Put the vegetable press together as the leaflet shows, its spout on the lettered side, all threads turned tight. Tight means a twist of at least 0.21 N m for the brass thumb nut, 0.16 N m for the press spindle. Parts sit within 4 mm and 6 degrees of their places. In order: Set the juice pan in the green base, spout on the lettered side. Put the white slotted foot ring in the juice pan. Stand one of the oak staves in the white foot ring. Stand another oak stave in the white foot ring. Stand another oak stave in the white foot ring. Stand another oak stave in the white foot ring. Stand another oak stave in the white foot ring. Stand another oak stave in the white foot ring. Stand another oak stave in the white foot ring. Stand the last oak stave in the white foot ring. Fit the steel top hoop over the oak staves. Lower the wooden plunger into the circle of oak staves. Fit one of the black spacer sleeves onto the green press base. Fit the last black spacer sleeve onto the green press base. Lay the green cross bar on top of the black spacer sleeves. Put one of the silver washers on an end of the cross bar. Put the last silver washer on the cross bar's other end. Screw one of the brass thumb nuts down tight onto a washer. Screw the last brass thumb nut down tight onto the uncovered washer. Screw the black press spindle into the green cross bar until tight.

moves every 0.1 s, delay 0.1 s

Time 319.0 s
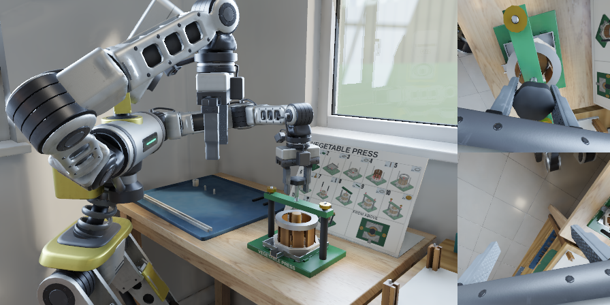C513 R494535411500600500511500599110e443514373 L546587504500600501597500525047e511540567

L500500500500504500490
L500500500500523500490
L500501500500544500500e500498500
L500501500500553500500
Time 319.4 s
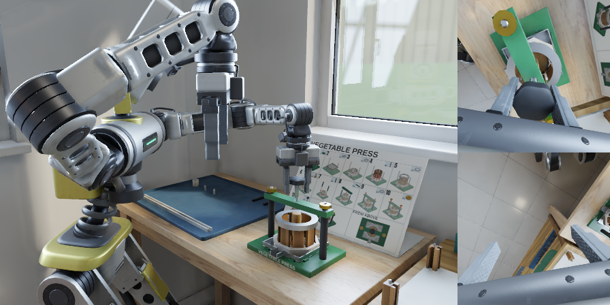C513 R494535411500600500511500599110e443514373 L546587504500600501600500501047e511540567

L500501500500554500500
L499501500500554500500
L499501500500555500500
L499501500500555500500
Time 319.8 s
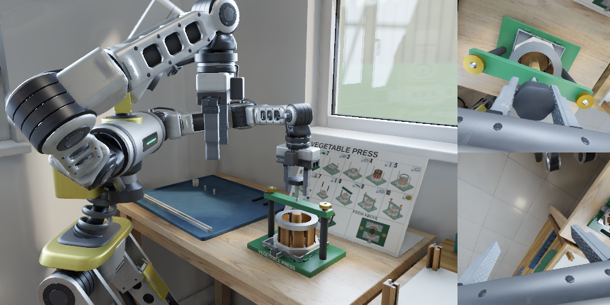C513 R494535411500600500511500599110e443514373 L546587504500600501568500427047e511540567

L499501500500554500500
L499501500500554500500
L499501500500555500500
L499501500500555500500
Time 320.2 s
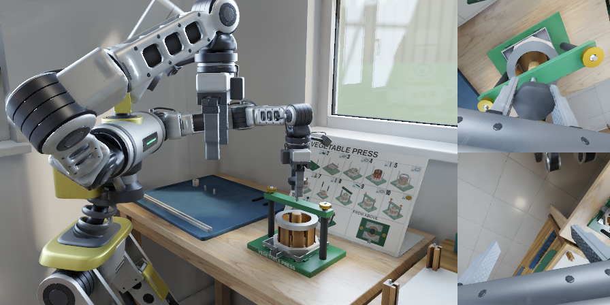C513 R494535411500600500511500599110e443514373 L546587504501600500491500400047e511541567

L499501501500555500500
L499501501500555500500
L499501501500554500500
L499501501500554500500
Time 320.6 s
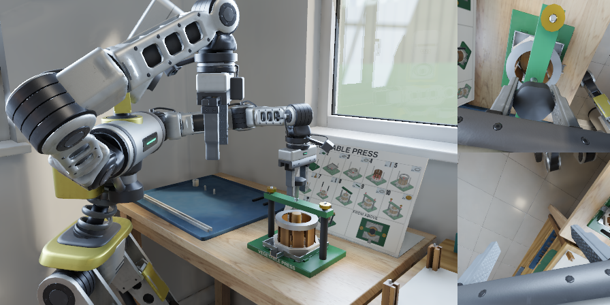C513 R494535411500600500511500599110e443514373 L546588504501600499420500440047e511542567

L499501501500554500500
L499501501500555500500
L499501501500555500500
L500501501500554500500
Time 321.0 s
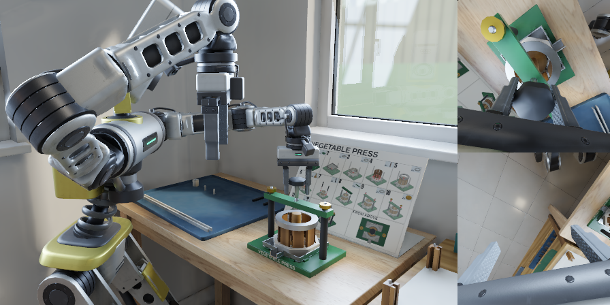C513 R494535411500600500511500599110e443514373 L546588504500600499402500519047e511542567

L500501501500554500500
L500501501500554500500
L500501501500555500500
L500501501500555500500
